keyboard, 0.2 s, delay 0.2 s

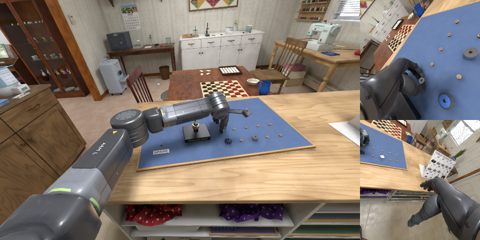R 410 192 66, 0 100 0, 52 0 86, 96, tips 15 -12 123, 21 106 124, 4 106 125, -13 107 122, -28 104 102. L 168 465 530, 0 100 0, -41 0 -91, 17, tips 15 -31 124, 24 -63 125, 6 -64 125, -10 -40 66, -22 -39 59. Base. Head 31 29. Camera 492, -5 60 80, 100 8 0

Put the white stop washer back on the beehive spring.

L> x7 thumb 0 -1 -1 index 0 -1 -1 middle 0 -1 0
